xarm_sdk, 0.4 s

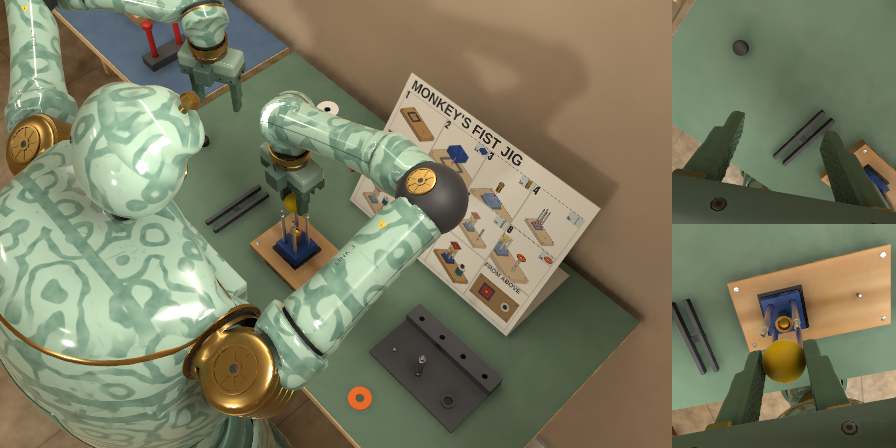R 355 23 180, 0 0 -100, 0 -100 0, 33. L 398 294 198, 0 1 -100, 48 -88 0, 66. Base. Camera -83 -549 1158, 39 41 -83, 73 -68 1
right.set_servo_cartesian([355.3, 23.3, 179.7, -179.9, -0.1, -0.1])
right.set_gripper_position(258)
left.set_servo_cartesian([398.2, 293.9, 198.5, -179.7, -0.2, 28.5])
left.set_gripper_position(508)
base.move(0.0, 0.0, 0.0)

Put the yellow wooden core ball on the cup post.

right.set_servo_cartesian([354.3, 23.8, 161.5, -179.9, 0.0, -0.1])
right.set_gripper_position(181)
left.set_servo_cartesian([398.3, 293.8, 198.4, -179.7, -0.2, 28.5])
